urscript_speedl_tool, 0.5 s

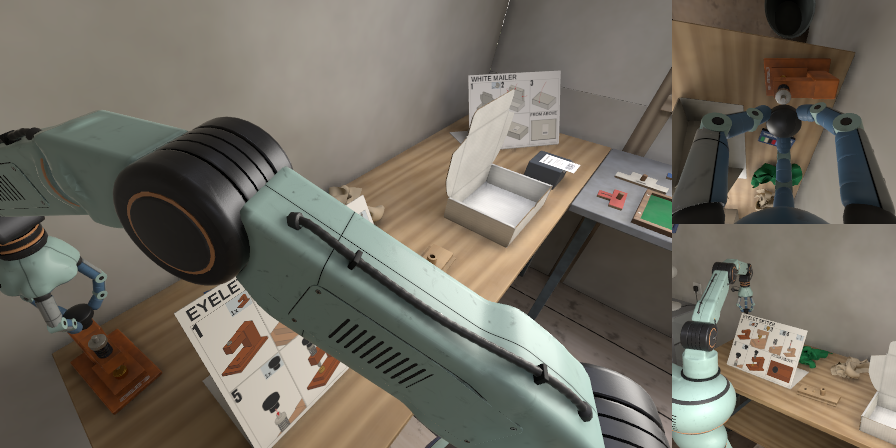R -415 467 336, 0 100 0, -41 0 91, 34, tips 0 -25 146, 22 12 146, -22 12 146. Base. Camera 1503, 1 64 77, 100 -1 0

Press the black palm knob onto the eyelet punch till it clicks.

speedl(in_tool([0.002, -0.002, 0.062, 0.01, 0.01, -0.02]), a=5)
rq_move(220)
set_thumb([0.000, 0.000, 0.000])
set_index([0.000, 0.000, 0.000])
set_middle([0.000, 0.000, 0.000])
set_base([0.000, 0.000, 0.000])
